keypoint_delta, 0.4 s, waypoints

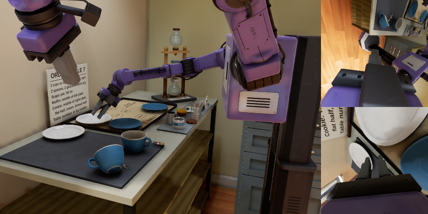R -285 390 1273, -56 79 -24, 74 61 30, 23. L -172 96 554, 15 85 51, 35 -53 77, 0. Base. Camera 464, 1 26 96, 100 -2 0

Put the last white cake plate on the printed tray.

R476491422500507519504504515 L500500499501498504498503498 B500500500
